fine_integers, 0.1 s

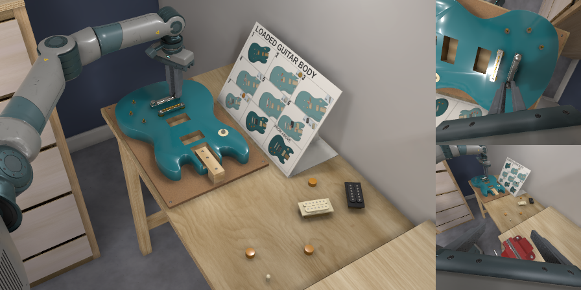R 551 -69 368, 14 73 -67, 98 -21 -3, 128. L 396 856 87, 0 0 -100, -81 59 0, 15. Base. Camera 491 -440 1101, 2 72 -70, 100 -4 -1
55116,-6872,36843,-19269,-15420,-8317,12800,39590,85629,8718,14285,-27924,23,1483,0,0,0

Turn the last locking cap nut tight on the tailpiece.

55108,-6854,36844,-19270,-15417,-8311,12800,39622,85750,8775,14315,-27978,97,2983,-1,-4,-4
